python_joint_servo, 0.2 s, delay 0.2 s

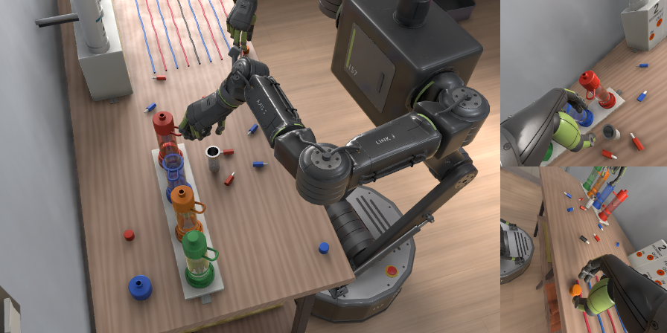R joints 95 132 -115 109 118 -56 -77, 166 -504 40, 0 0 -100, 77 64 0, 34, tips 15 22 124, 24 71 125, 6 72 125, -10 41 66, -22 39 60. L joints 92 6 -92 99 55 -78 82, 457 -113 170, 0 -3 -100, -96 29 -1, 49, tips 15 -15 124, 24 -79 125, 6 -80 125, -10 -40 65, -21 -39 59. Torso joints 404. Base. Camera 700 644 1120, -25 -53 -81, -90 43 0
right.servo_j([1.653, 2.299, -2.013, 1.909, 2.054, -0.985, -1.349])
right.gripper.move(0.034)
right.move_thumb(0.015, 0.022, 0.124)
right.move_index(0.024, 0.071, 0.125)
right.move_middle(0.006, 0.072, 0.125)
right.move_ring(-0.010, 0.041, 0.066)
right.move_little(-0.022, 0.039, 0.060)
left.servo_j([1.614, 0.109, -1.611, 1.734, 0.968, -1.365, 1.425])
left.gripper.move(0.049)
left.move_thumb(0.015, -0.015, 0.124)
left.move_index(0.024, -0.079, 0.125)
left.move_middle(0.006, -0.080, 0.125)
left.move_ring(-0.010, -0.040, 0.065)
left.move_little(-0.021, -0.039, 0.059)
torso.move(0.404)
base.move(0.000, 0.000, 0.000)

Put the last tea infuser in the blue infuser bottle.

right.servo_j([1.656, 2.298, -2.021, 1.907, 2.053, -0.981, -1.352])
right.move_thumb(0.015, 0.022, 0.125)
right.move_index(0.024, 0.072, 0.126)
right.move_middle(0.006, 0.071, 0.125)
right.move_little(-0.021, 0.039, 0.060)
left.servo_j([1.502, 0.077, -1.714, 1.737, 0.826, -1.314, 1.461])
left.move_thumb(0.015, -0.014, 0.124)
left.move_middle(0.006, -0.079, 0.125)
left.move_ring(-0.010, -0.040, 0.066)
left.move_little(-0.021, -0.039, 0.060)
torso.move(0.406)
